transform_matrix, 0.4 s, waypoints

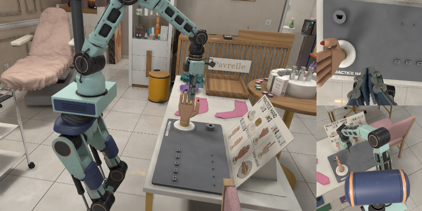R 503 82 252, 0 -1 -100, 35 -94 1, 1. Base. Camera 497 -1003 693, -13 90 -42, 99 16 5
matrix: 0.936 0.353 -0.001 0.503 0.353 -0.936 -0.009 0.082 -0.004 0.008 -1.000 0.252; gripper: 0.001
base: 0.000 0.000 0.000

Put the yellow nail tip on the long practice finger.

matrix: 0.999 0.053 0.001 0.511 0.053 -0.999 -0.002 0.178 0.001 0.002 -1.000 0.300; gripper: 0.000
